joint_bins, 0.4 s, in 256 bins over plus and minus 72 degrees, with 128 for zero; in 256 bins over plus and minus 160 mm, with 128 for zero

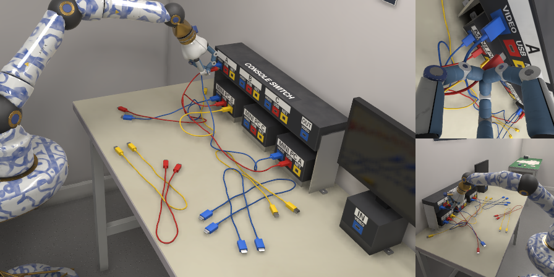R joints -36 47 -51 68 41 47 49, 751 90 178, 56 -2 -83, 38 -88 28, 0, tips 0 -10 133, 5 2 130, -8 5 133. Torso joints 499. Base. Camera -51 -1284 909, 43 73 -53, 88 -47 7

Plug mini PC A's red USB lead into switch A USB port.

129 129 128 127 128 128 128 0 128 126 130 130 130 131 126 130 131 128 128 128 128
